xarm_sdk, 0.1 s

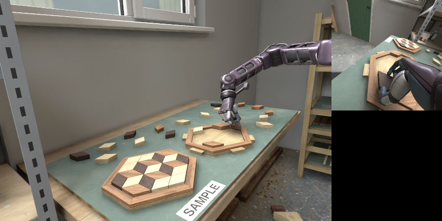R 418 -218 54, -37 23 -90, 51 86 1, 21, tips 14 16 91, 14 61 92, 5 37 56, -8 35 49, -18 34 45. Base. Camera 536 667 359, 18 -95 -26, -98 -18 -5
arm.set_servo_cartesian([418.3, -218.0, 54.2, 179.3, -25.5, 149.7])
arm.set_gripper_position(217)
arm.move_thumb(13.5, 15.8, 91.2)
arm.move_index(13.9, 60.7, 91.9)
arm.move_middle(5.2, 37.3, 55.8)
arm.move_ring(-8.1, 35.0, 49.5)
arm.move_little(-18.1, 34.3, 44.8)
base.move(0.0, 0.0, 0.0)

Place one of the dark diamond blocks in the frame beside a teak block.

arm.set_servo_cartesian([417.8, -218.3, 42.5, 179.4, -25.4, 149.8])
arm.set_gripper_position(60)
arm.move_thumb(13.2, 17.9, 90.1)
arm.move_index(14.7, 55.7, 90.1)
arm.move_middle(5.2, 37.3, 55.9)
arm.move_ring(-8.2, 34.9, 49.5)
arm.move_little(-17.4, 34.2, 44.1)
base.move(-0.1, 0.0, 0.0)
